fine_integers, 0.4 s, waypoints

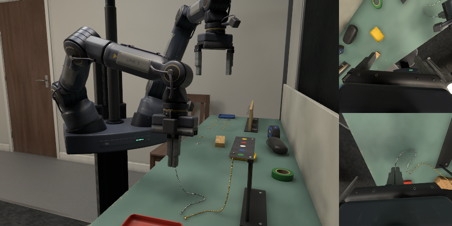R 611 9 94, 9 -9 -99, 73 68 0, 1. L 457 236 323, 0 0 -100, 0 -100 0, 110. Camera 1156 -255 328, -89 42 -17, 42 91 0
61067,875,9414,12053,27696,-764,62,45724,23550,32283,31411,7,-36,11000

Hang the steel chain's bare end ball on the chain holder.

62095,2673,14633,6180,26845,-1289,0,45703,23538,32287,31417,10,-22,11000
